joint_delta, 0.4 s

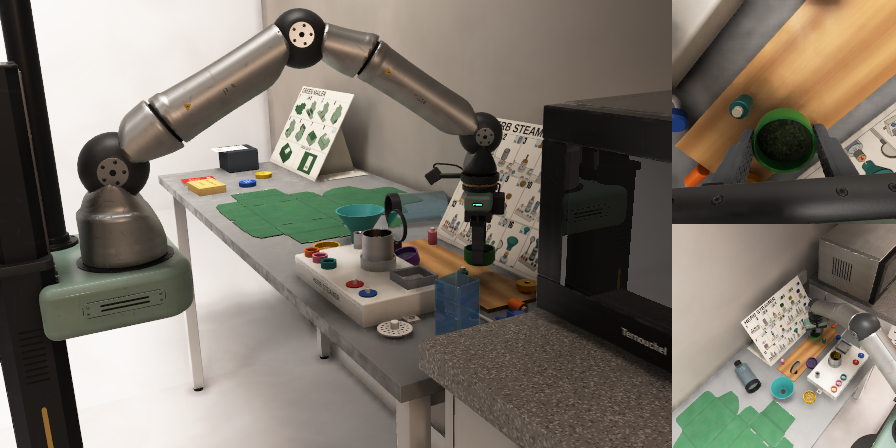R joints 11 54 -12 73 12 54 16, 653 -190 62, 0 0 -100, 65 76 0, 57. Torso joints 541. Base. Camera -117 -1217 491, 40 87 -28, 90 -43 -4

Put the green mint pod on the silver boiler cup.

R478360488656485486499488
